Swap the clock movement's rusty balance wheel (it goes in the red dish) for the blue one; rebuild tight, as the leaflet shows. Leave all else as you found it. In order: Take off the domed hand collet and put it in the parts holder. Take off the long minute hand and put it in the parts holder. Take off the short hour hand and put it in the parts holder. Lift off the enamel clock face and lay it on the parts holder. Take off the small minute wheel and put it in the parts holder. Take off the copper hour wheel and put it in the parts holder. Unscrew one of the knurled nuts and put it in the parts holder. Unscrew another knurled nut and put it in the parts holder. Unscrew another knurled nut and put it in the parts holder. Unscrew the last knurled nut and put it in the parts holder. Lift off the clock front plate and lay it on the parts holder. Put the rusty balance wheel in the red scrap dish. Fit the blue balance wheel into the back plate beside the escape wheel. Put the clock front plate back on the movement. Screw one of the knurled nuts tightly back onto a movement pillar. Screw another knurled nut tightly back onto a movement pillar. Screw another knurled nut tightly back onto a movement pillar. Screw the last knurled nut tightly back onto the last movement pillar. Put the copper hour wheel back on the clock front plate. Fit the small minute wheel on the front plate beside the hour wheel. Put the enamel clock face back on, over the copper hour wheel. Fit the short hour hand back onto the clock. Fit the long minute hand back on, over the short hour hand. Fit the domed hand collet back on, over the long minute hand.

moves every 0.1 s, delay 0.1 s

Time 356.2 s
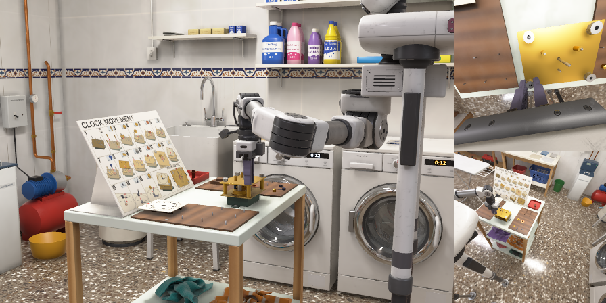C509 R518585622500600501550499587014e538539535

R500501500500559500510
R501501501500538500507
R501501501500512500500
R500501501500479500500
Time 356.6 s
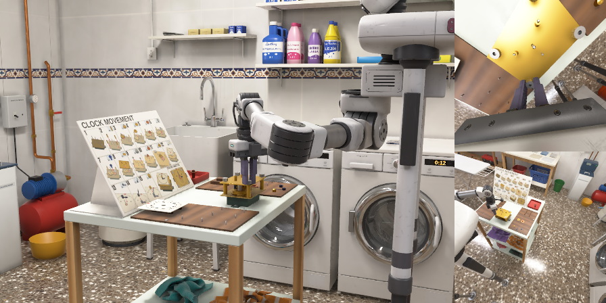C509 R518585622500600501588500548023e537542535

R499500500500453500500
R500499499500440500500
R500499500500438500500
R500500500500439500500
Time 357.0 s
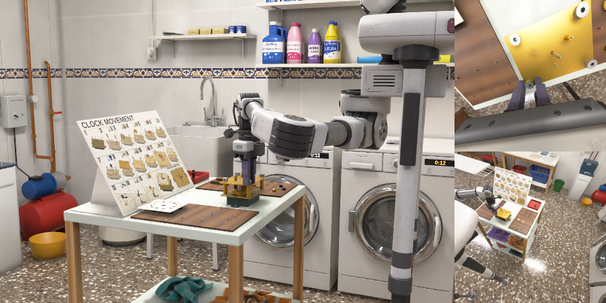C509 R518585622500600501532500595021e538537535

R500500500500439500500
R500500499500438500500
R500500500500438500500
R500500500500438500500
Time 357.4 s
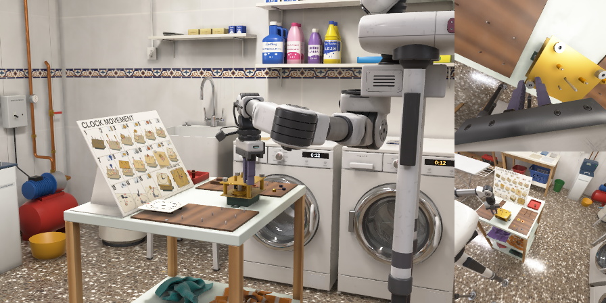C509 R518585622500600500449500586021e539531534

R500500500500438500500
R500500500501438500500
R500500500501439500500
R499499500500439500500
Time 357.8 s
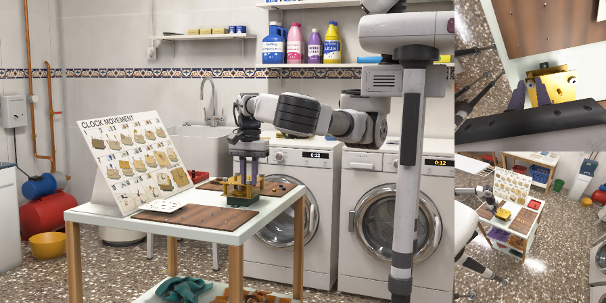C509 R518585622500600501400500505021e541524534

R499499500500438500500
R500500500500438500500
R500500500500438500500
R500500500500439500500
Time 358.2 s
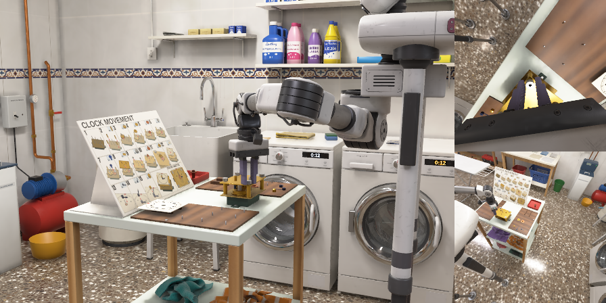C509 R518585622500600500425500434021e543516536

R500500500500439500500e501496501
R500500500500439500500e500501499
R500500500500438500500e500500500
R500500500500438500500e500501500
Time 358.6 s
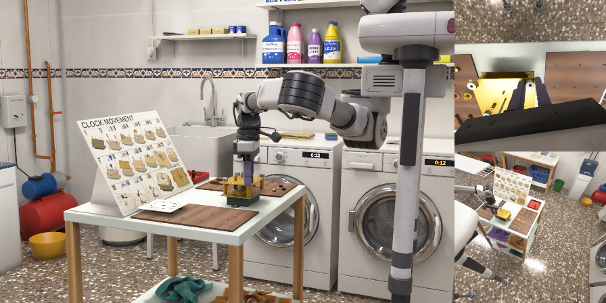C509 R518585622500600500502500400021e543514536

R500500500500442500479
R500500500500463500500e501496501
R500499500500485500500
hold
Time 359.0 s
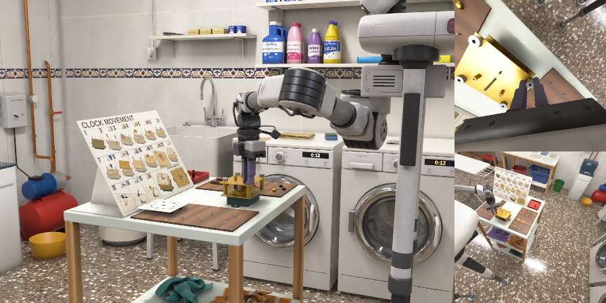C509 R518585622500600501554500416015e544513536

R500500500500500500500
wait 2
R500500500500518500500
R500500500500536500500
R500500500500545500500
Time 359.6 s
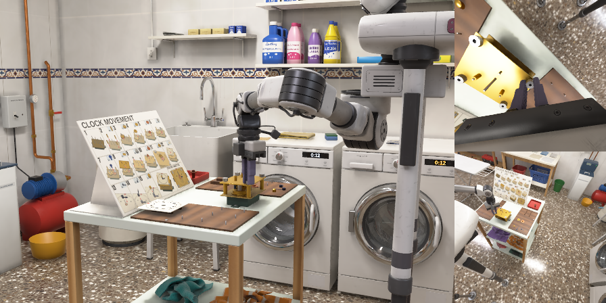C509 R518585622500600501540500408014e543515536

R501500500500545500500
R501500500500546500500
R501500500500546500500
R501500500500546500500e496517498
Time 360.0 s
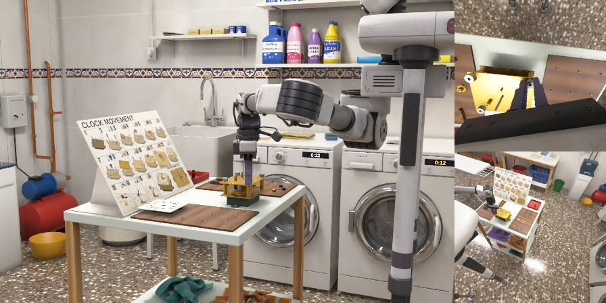C509 R518585622500600500476500403014e542521535

R501500500500545500500
R501500500500545500500
R501500500500545500500
R501500500500546500500
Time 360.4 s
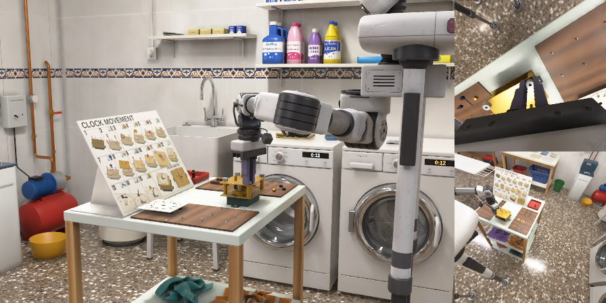C509 R518585622500600501418500443014e540527535

R501500500500546500500
R501500500500546499500
R501500500500545499500
R501500500500545500500
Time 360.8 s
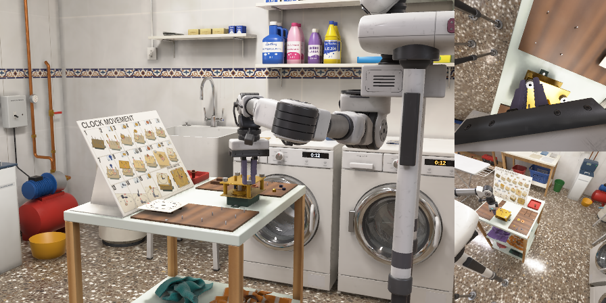C509 R518585622500600501400500496014e539531534

R501500500500546500500e497514501
R501500500500546500500
R500500500500546499500
R500500500500545499500
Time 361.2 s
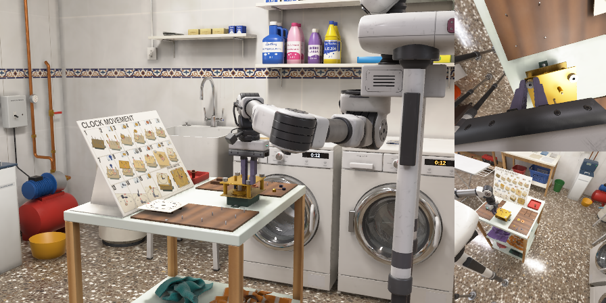C509 R518585622500600501423499563014e538536535

R500500500500545500500
R500500500500545500500
R500500500500546500500e501495499
R500500500500546500500e502491498
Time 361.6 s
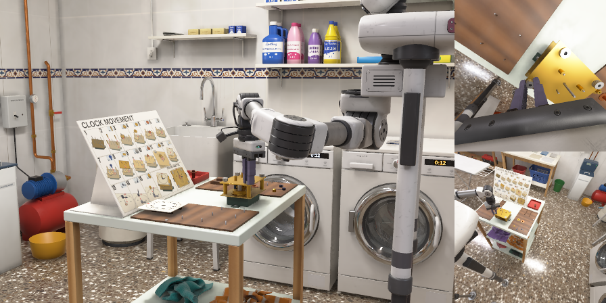C509 R518585622500600501476499597014e538538535

R500500500500544500500
R500500500500491500500e500500500
hold
hold
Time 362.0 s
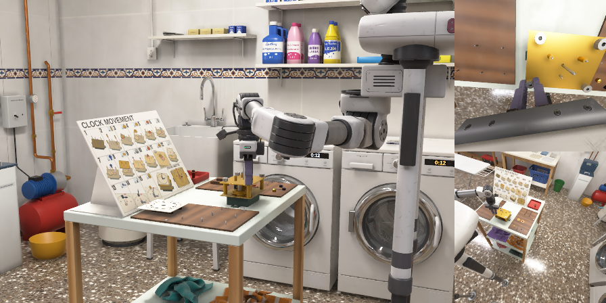C509 R518585622500600501487499599015e538537535

hold
hold
R500500500500515500500
R500500500500530500500
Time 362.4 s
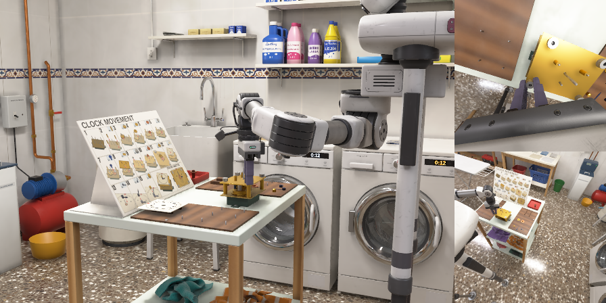C509 R518585622500600500490500600014e538537535

R500500500500538500500
R500500500500537500500
R500500500500524500500
R500500500500510500500
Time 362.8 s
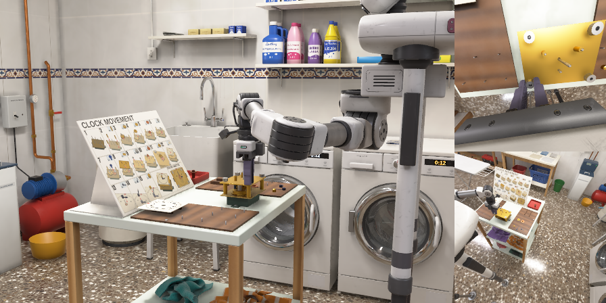C509 R518585622500600500536500593015e538540535

hold
hold
R500500500500500500510
hold
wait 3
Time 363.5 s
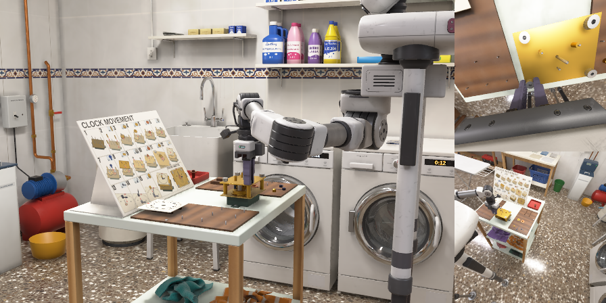C509 R518585622500600500537500593024e538540535

hold
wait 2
R500496500500501500500
R500490501500503500500e501484500
R500479501500506500500e503472499
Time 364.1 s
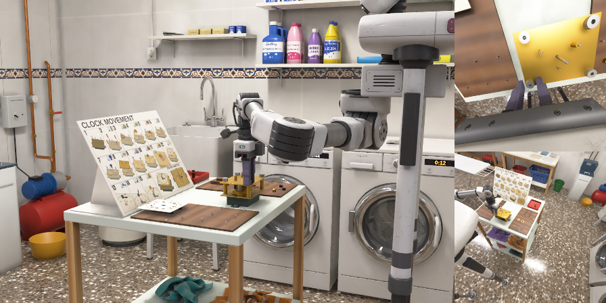C509 R518584622500600500538500592025e538538535

R500472503500507500500e500474503
R501475511500507500500e492482510
R503485522500508500500
R504494536500508500500
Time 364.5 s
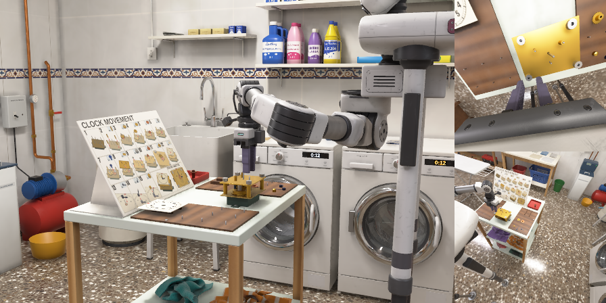C509 R518574625500600500547500588025e535529539

R506498547500508500500
R506500553500508500500
R507501554500508500500
R507502554501508500500
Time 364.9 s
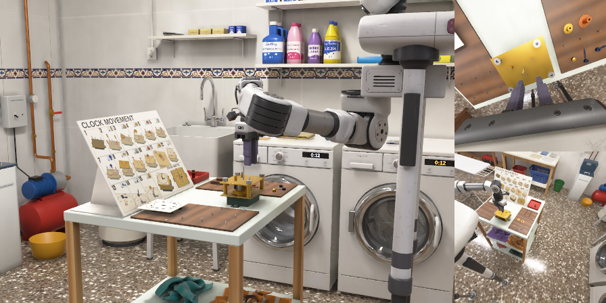C509 R520573644500600500557500582025e520525557

R507505554501507500500
R506516555500507500500
R506528555500508500500
R506538552501508500500
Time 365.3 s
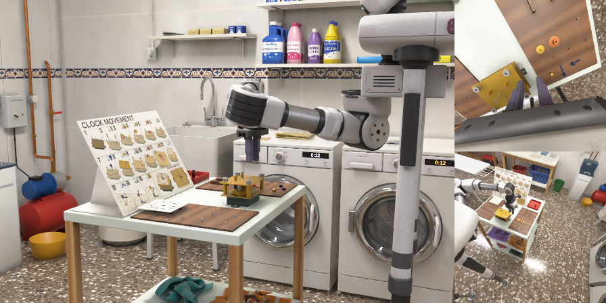C509 R523578666501600500566500576025e510526580

R506540548501508500500
R505533537501508500500
R503523524501508501500
R501513511501506501500
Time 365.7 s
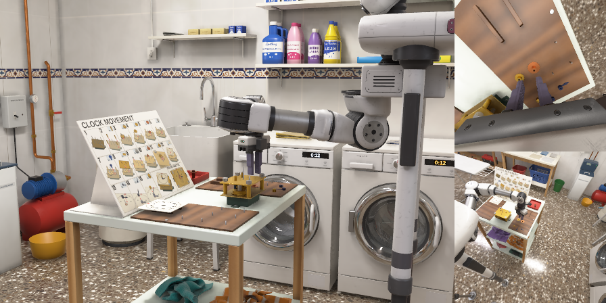C509 R525592684501600500574499567025e507533597

R500507504501504500500
hold
R499501500500501500500
hold
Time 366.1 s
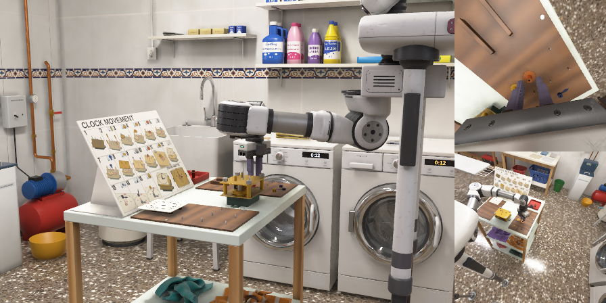C509 R525594686501600501577499564025e506534597

hold
hold
R500506500
R499512500500499500500
R499514501
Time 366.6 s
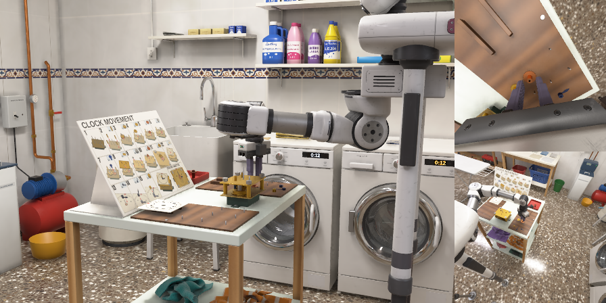C509 R525596686501600500577499563025e506535598

R500510501
R500505500
hold
hold
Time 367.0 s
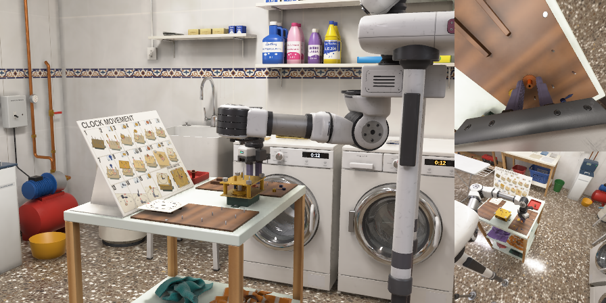C509 R525599686501600500577499564025e506536598

R500500500500500500475
hold
hold
hold
hold
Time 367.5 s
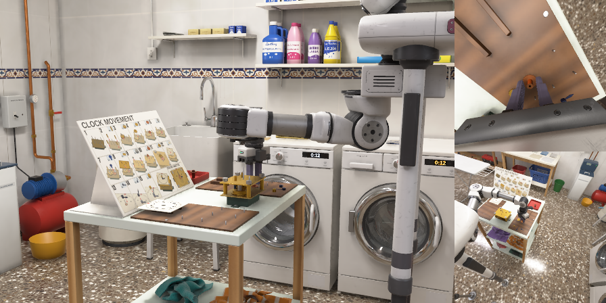C509 R525599686501600500577499564012e506536598

hold
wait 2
R500497500500499500500
R500492499500497500500
R498483492500494500500
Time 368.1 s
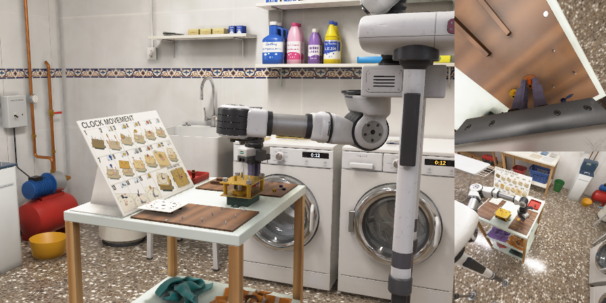C509 R525599686501600500576499565011e506535598

R496473482500491500500
R493463467500490500500
R490455456500491500500
R489454449500491499500
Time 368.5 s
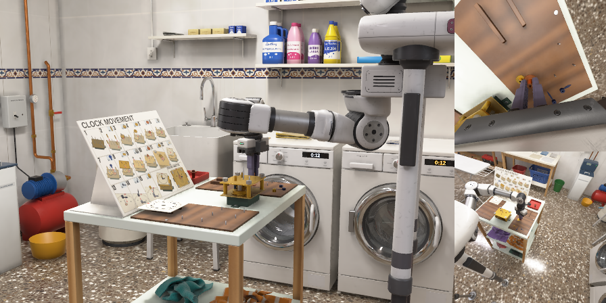C509 R523587677500600501568499573011e509528584

R488457446499490499500
R488469445499490499500
R488482446499491499500
R489493450499491499500
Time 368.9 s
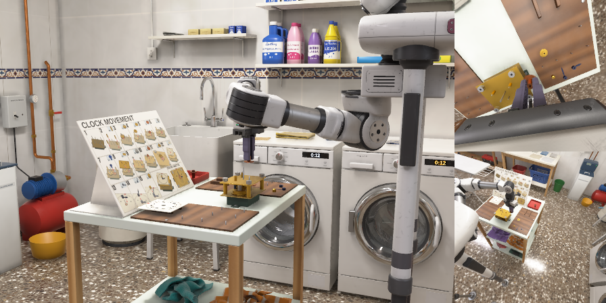C509 R518571652501600501556499583011e518523562

R490498457499490500500
R493500471500490500500
R496501484500491500500
R498502494500493500500
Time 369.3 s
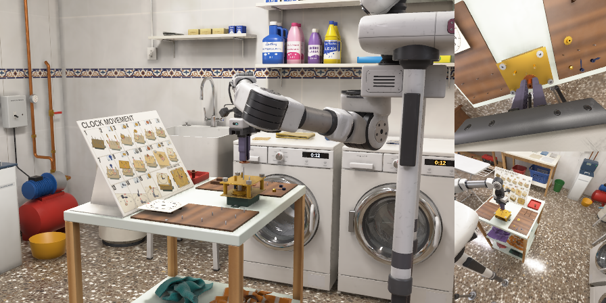C509 R515570640501600501546499589011e525525550

R499503498499495500500
R500502500
R500501500500499500500
hold
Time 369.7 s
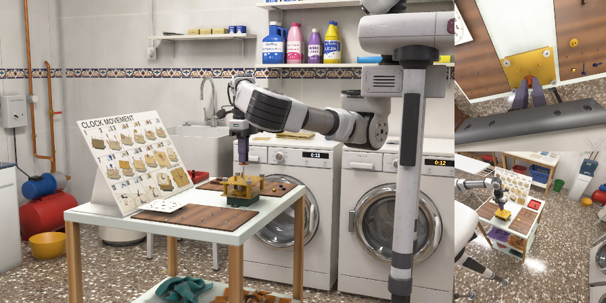C509 R515571639501600500540500592011e526524550

hold
hold
R500501500
R500502500
R500504500
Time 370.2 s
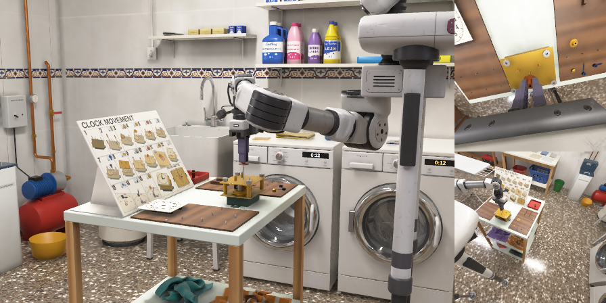C509 R515572639501600500540499592011e526525550

R500505500
R500506500
R500506500
R500506500
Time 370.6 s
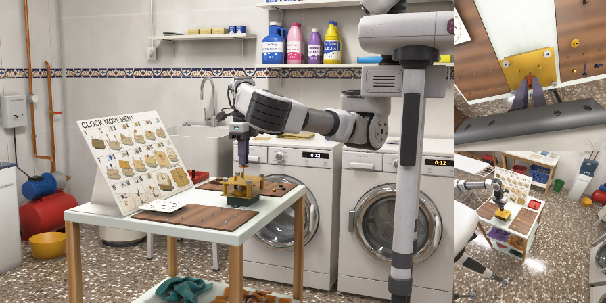C509 R514574639501600500540499592011e526526550

R500506500
R500506500
R500506500
R500506500
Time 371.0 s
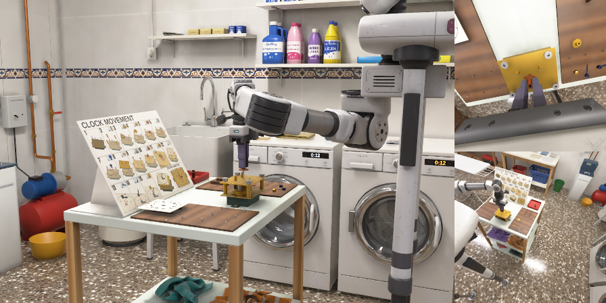C509 R514576639501600500540499592011e525527550

R500506500
R500506500
R500506500
R500506500
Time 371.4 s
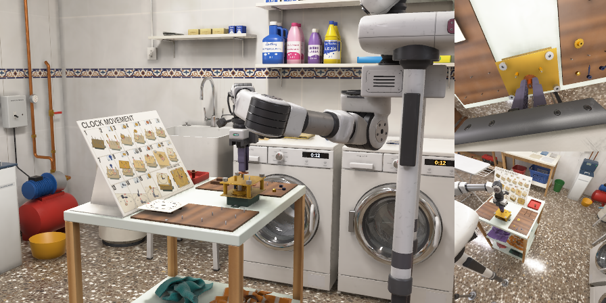C509 R514579639501600501540499592011e525528550

R500506500
R500505500
R500505500
R501506500
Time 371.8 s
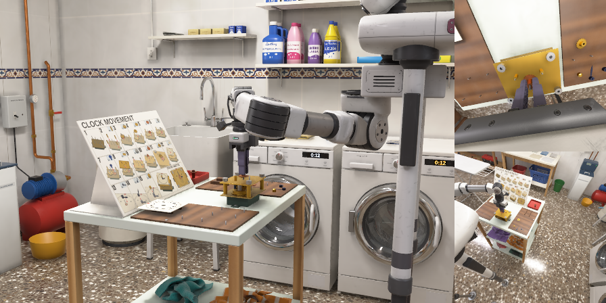C509 R514581639501600501540499592011e525529549

R501507500
R500505500
hold
hold
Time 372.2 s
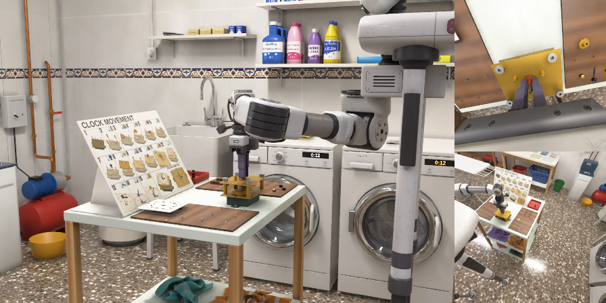C509 R514583639501600501540499592011e525530549

R500501500500499500513
hold
hold
hold
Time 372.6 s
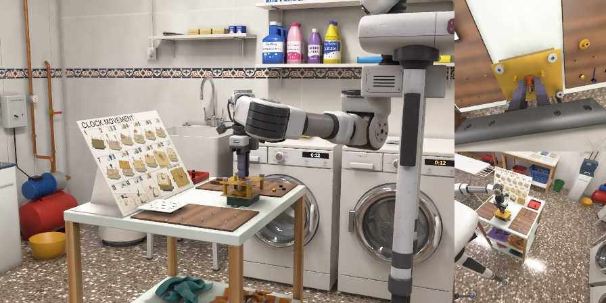C509 R514583639501600501539499592024e525530549

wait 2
R500494500
R500487500
R500478500
R500474500
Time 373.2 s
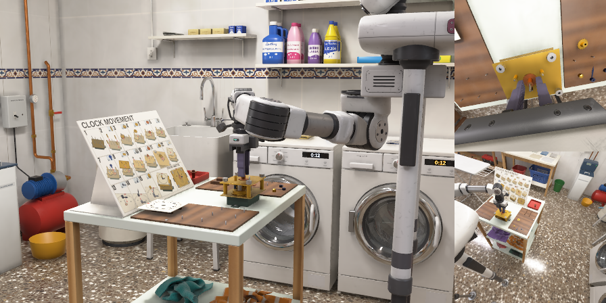C509 R514580639501600501539499592024e525528550

R500480500
R500491501
R501498506
R502500514
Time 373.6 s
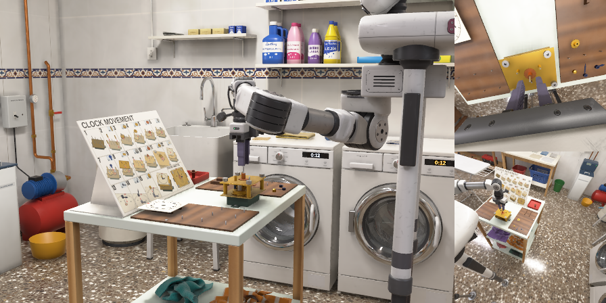C509 R515573639501600501539499592024e525525551

R505500530
R508502545
R510510556
R510521559500501501500
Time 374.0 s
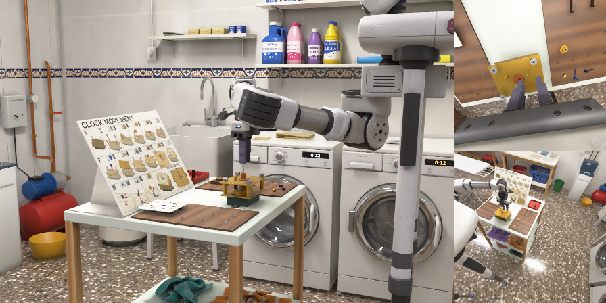C509 R517574653501600500539499592024e516523566

R509536555
R508545546
R505542529
R502531514
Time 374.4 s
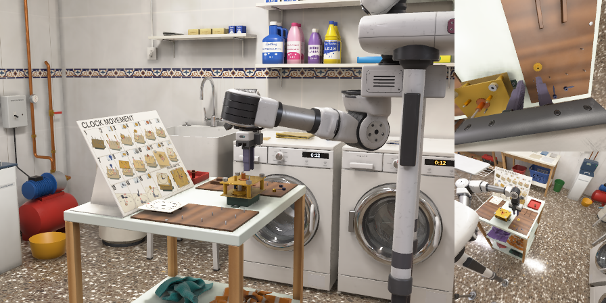C509 R520589674501600500540500592024e509529585

R500518505
R500510502
hold
hold
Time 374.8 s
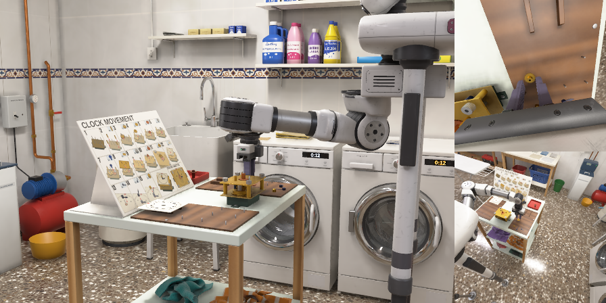C509 R520595676500600500540500592024e508531587

hold
hold
hold
R500505499
R500510499
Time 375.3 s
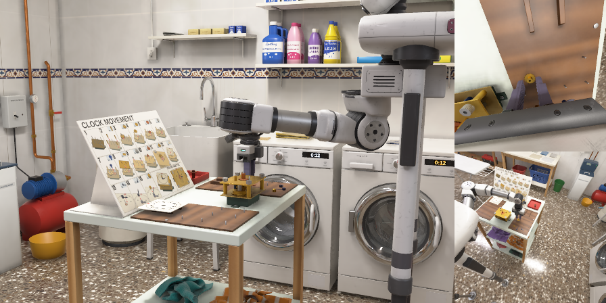C509 R520596676500600500540500592024e508532587

R500511500
R500508501
R500504500
hold
